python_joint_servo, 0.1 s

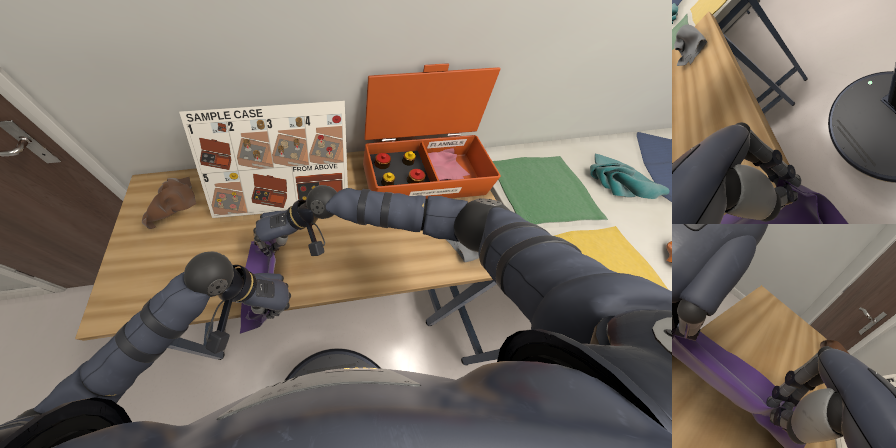R joints 51 17 -83 82 86 -35 -42, 449 121 905, 1 25 -97, 1 97 25, 0, tips 15 39 124, 25 49 125, 6 49 126, -10 43 56, -22 42 51. L joints 5 36 -40 128 45 -87 -36, 288 122 905, 0 26 -97, 0 97 26, 0, tips 13 -38 125, 24 -46 124, 6 -49 126, -10 -43 56, -22 -41 51. Torso joints 830. Base. Head -8 58. Camera 119 -10 1527, 52 -7 -85, -14 -99 0
right.servo_j([0.899, 0.290, -1.453, 1.427, 1.508, -0.616, -0.741])
right.gripper.move(0.000)
right.move_thumb(0.015, 0.039, 0.124)
right.move_index(0.025, 0.049, 0.125)
right.move_middle(0.006, 0.049, 0.126)
right.move_ring(-0.010, 0.043, 0.056)
right.move_little(-0.022, 0.042, 0.051)
left.servo_j([0.088, 0.626, -0.692, 2.232, 0.783, -1.517, -0.635])
left.gripper.move(0.000)
left.move_thumb(0.013, -0.038, 0.125)
left.move_index(0.024, -0.046, 0.124)
left.move_middle(0.006, -0.049, 0.126)
left.move_ring(-0.010, -0.043, 0.056)
left.move_little(-0.022, -0.041, 0.051)
torso.move(0.830)
base.move(0.000, 0.000, 0.000)
head.move(-0.139, 1.013)

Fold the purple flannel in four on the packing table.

right.servo_j([0.892, 0.294, -1.450, 1.425, 1.515, -0.613, -0.759])
right.move_thumb(0.020, 0.074, 0.106)
right.move_index(0.018, 0.033, 0.117)
right.move_middle(0.004, 0.030, 0.114)
right.move_ring(-0.010, 0.043, 0.055)
left.servo_j([0.090, 0.619, -0.702, 2.226, 0.770, -1.516, -0.632])
left.move_thumb(0.021, -0.081, 0.099)
left.move_index(0.016, -0.028, 0.114)
left.move_middle(0.003, -0.027, 0.112)
left.move_ring(-0.010, -0.044, 0.056)
left.move_little(-0.021, -0.041, 0.051)
